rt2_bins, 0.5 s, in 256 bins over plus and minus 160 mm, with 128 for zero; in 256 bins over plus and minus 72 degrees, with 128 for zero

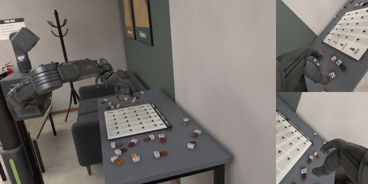R 549 -197 230, 0 0 -100, 100 4 0, 55, tips 13 5 104, 20 72 105, 5 73 105, -8 34 55, -18 33 50. L 430 344 159, -1 0 -100, -98 21 1, 55, tips 13 -5 105, 20 -73 105, 5 -73 105, -8 -34 56, -18 -33 50. Base. Camera 472 -1252 602, 13 94 -31, 98 -17 -11

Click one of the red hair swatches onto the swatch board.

0 127 50 55 128 128 136 92 128 127 128 128 127 128 128 128 128 128 128 128 128 128 128 131 183 83 128 128 94 92 128 129 128 128 129 128 128 128 128 128 128 128 128 128 128 128 128 128
